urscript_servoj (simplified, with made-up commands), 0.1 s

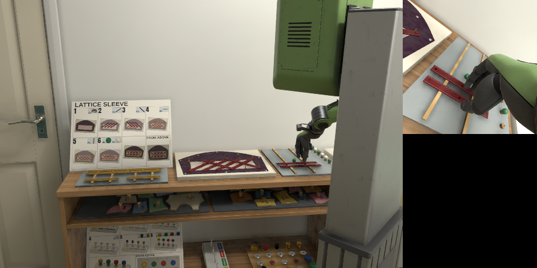R joints -39 54 106 -47 83, 301 -468 60, 3 -4 -100, 76 -65 4, 24, tips 15 27 125, 23 66 125, 6 66 125, -10 41 66. Torso joints 874. Base. Camera -357 817 548, 67 -70 -27, -72 -69 0
servoj([-0.6750, 0.9443, 1.8516, -0.8245, 1.4480])
rq_move(191)
set_thumb([0.015, 0.027, 0.125])
set_index([0.023, 0.066, 0.125])
set_middle([0.006, 0.066, 0.125])
set_ring([-0.010, 0.041, 0.066])
set_torso([0.874])
set_base([0.000, 0.000, 0.0000])

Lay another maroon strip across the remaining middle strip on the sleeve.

servoj([-0.6153, 0.8613, 1.7801, -0.7843, 1.3462])
rq_move(193)
set_thumb([0.015, 0.027, 0.124])
set_index([0.024, 0.066, 0.126])
set_base([0.000, 0.000, -0.0001])
